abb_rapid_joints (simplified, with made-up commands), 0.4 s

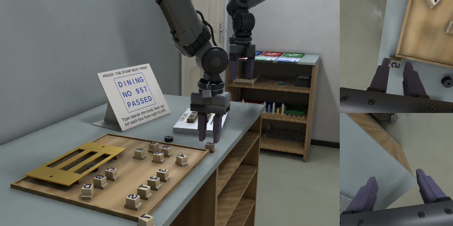R joints 33 70 -72 127 -69 -35 -7, 249 -309 113, 0 0 -100, -59 -81 0, 74. L joints 60 56 -124 124 -43 -44 56, 187 253 44, 0 0 -100, 100 3 0, 29. Torso joints 578. Base. Camera -116 1145 382, 41 -87 -28, -91 -42 -1
T_ROB_R: MoveAbsJ [33.1,70.3,-72.0,127.0,-69.0,-35.2,-7.1], v10, fine, tool0;
T_ROB_R: g_MoveTo 74.0;
T_ROB_L: MoveAbsJ [59.7,55.8,-123.6,123.9,-42.8,-44.3,55.5], v10, fine, tool0;
T_ROB_L: g_MoveTo 28.9;
Set_torso [578.3];
Set_base [0.0,0.0,0.0];

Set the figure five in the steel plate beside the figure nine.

T_ROB_L: MoveAbsJ [58.6,55.8,-123.8,122.5,-40.6,-44.1,53.9], v30, fine, tool0;
Set_base [-0.1,0.1,0.0];
